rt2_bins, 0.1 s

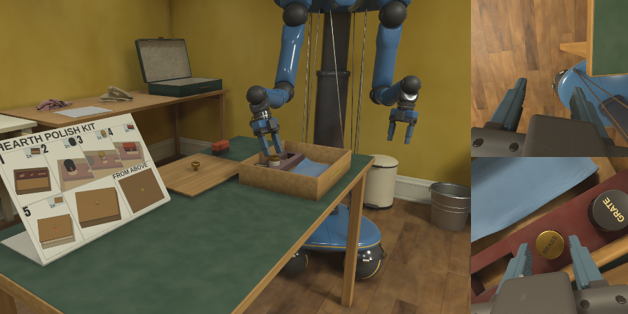R 587 -294 841, 31 31 -90, 70 -71 0, 51. L 386 215 848, 15 -13 -98, -64 -76 0, 60. Base. Camera 1916 -271 1245, -94 -12 -31, -12 99 -1

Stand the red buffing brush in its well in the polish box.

0 119 118 136 128 128 116 106 128 128 128 128 128 128 93 128 128 128
